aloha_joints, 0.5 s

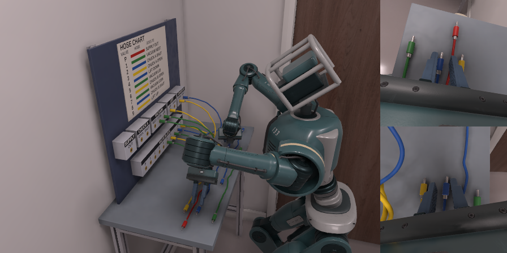R joints 119 31 -130 129 -96 99 -14, 363 -261 864, 19 -66 -73, -96 -26 -1, 26. L joints 113 26 -123 118 -85 104 -7, 369 231 866, 1 69 -73, 100 -1 0, 22. Torso joints 281. Base. Camera 69 1068 1618, 32 -84 -44, -94 -33 -5
[1.972, 0.449, -2.146, 2.054, -1.491, 1.823, -0.117, 0.20, 2.075, 0.541, -2.262, 2.260, -1.679, 1.719, -0.249, 0.24, 0.281, 0.000, 0.000, 0.000]

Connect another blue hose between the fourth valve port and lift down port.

[1.902, 0.411, -2.168, 2.035, -1.532, 1.789, -0.068, 0.18, 2.005, 0.509, -2.288, 2.241, -1.736, 1.692, -0.206, 0.24, 0.281, 0.000, 0.000, 0.000]
